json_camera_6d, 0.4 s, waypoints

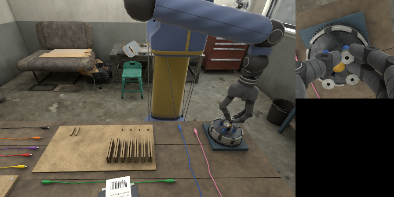R 390 85 703, -1 83 56, 94 20 -27, 9, tips 0 -16 176, 15 16 178, -15 15 178. Base. Camera 579, 1 -82 -57
{"arm": {"position": [0.390, 0.085, 0.703], "rotation": [0.334, -0.525, 0.783, 0.943, 0.195, -0.271], "gripper": 0.009, "thumb": [0.000, -0.016, 0.176], "index": [0.015, 0.016, 0.178], "middle": [-0.015, 0.015, 0.178]}, "base": [0.000, 0.000, 0.000]}

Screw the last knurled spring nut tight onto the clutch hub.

{"arm": {"position": [0.390, 0.085, 0.705], "rotation": [0.863, -0.274, 0.424, 0.505, 0.485, -0.714], "gripper": 0.000, "thumb": [0.000, 0.004, 0.167], "index": [0.015, 0.001, 0.172], "middle": [-0.015, -0.002, 0.171]}, "base": [0.000, 0.000, -0.001]}
